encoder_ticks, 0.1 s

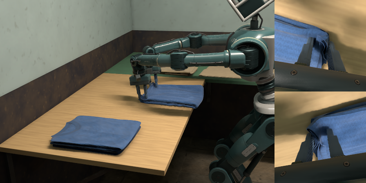R joints 86 9 -97 44 97 -88 -55, 586 -104 836, -13 0 -99, -99 0 13, 27. L joints 87 9 -99 43 99 -87 -57, 590 112 836, -13 0 -99, 99 0 -13, 27. Torso joints 331. Base. Camera 61 1836 1489, 29 -90 -33, -95 -30 -3
3029,2151,942,2551,3152,1046,1423,27,3038,2155,920,2537,3179,1053,1402,27,331,0,0,2048

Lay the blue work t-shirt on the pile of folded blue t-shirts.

3033,2173,943,2596,3135,1078,1445,35,3042,2173,917,2579,3160,1085,1426,34,331,0,0,2048
